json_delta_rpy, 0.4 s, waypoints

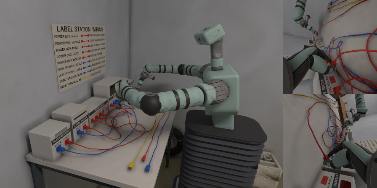R 612 -257 100, 43 0 -90, 0 100 0, 2, tips 13 29 105, 13 51 105, 6 37 55. L 610 118 100, 43 -1 -90, -1 100 -1, 2, tips 13 -29 105, 13 -51 105, 5 -37 56. Base. Camera 183 1092 574, 26 -90 -34, -96 -29 4

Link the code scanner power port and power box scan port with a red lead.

{"right": {"position": {"x": -0.2, "y": -0.9, "z": 0.8}, "grip": 0.00, "thumb": {"thumb_x": 0.2, "thumb_y": 4.4, "thumb_z": -1.2}, "index": {"index_x": 0.2, "index_y": -4.6, "index_z": -1.3}, "middle": {"middle_x": 0.0, "middle_y": 0.0, "middle_z": 0.2}}, "left": {"position": {"x": -0.2, "y": -0.4, "z": 0.9}, "rotation": {"roll": 0.4, "pitch": 0.1, "yaw": 0.0}, "grip": 0.01, "thumb": {"thumb_x": 1.1, "thumb_y": -5.4, "thumb_z": -1.2}, "index": {"index_x": 0.3, "index_y": 6.6, "index_z": -1.6}, "middle": {"middle_x": -0.1, "middle_y": 0.1, "middle_z": -0.7}}, "base": {"forward": 53.2, "left": -12.1, "turn_left": -0.1}}
